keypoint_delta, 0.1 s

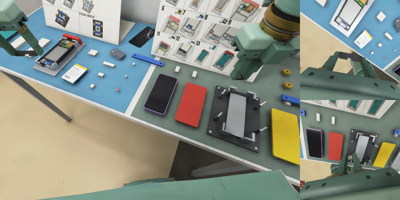R 229 273 237, 0 100 -1, 100 0 3, 18. L -356 273 327, 0 100 0, 100 0 2, 67. Base. Camera 1257, 0 86 51, 100 0 0

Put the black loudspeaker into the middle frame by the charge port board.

R500500500505500501494500501 L500500500495501501504501501 B515535484
